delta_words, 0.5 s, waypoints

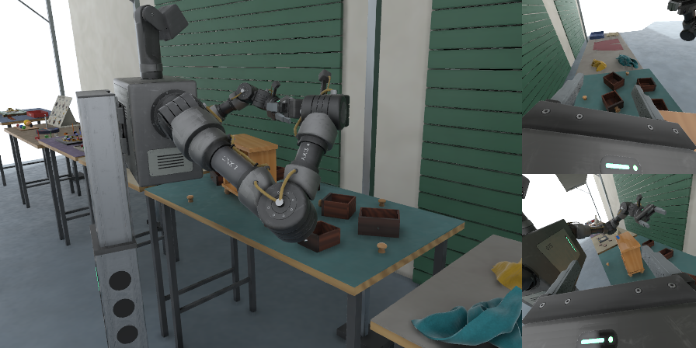R 75 153 1181, -42 7 90, 90 13 41, 110. L 129 237 1619, 61 20 -77, -79 30 -54, 87. Base. Camera 574, -1 27 96, 100 3 0

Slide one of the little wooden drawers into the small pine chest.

R right 0 tipaway 0 L right 24 down 65 near 55 tipaway 18 cw 30 tipright 3 close 39
